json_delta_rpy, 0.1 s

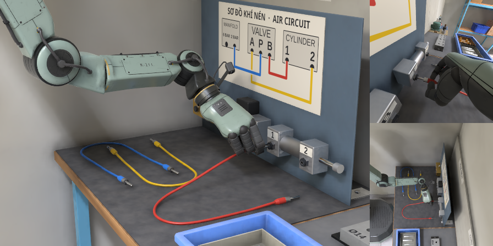R 690 -86 72, 44 -4 -90, -7 -100 1, 0, tips 22 42 128, 25 68 130, 8 54 76, -14 51 67. Base. Camera -61 -1203 556, 43 85 -29, 89 -46 -2

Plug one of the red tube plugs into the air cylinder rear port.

{"arm": {"position": {"x": 2.6, "y": 1.1, "z": 1.0}, "rotation": {"roll": 0.0, "pitch": 0.0, "yaw": 0.5}, "thumb": {"thumb_x": 1.0, "thumb_y": 8.0, "thumb_z": -6.0}, "index": {"index_x": 2.0, "index_y": -7.0, "index_z": -6.0}}}
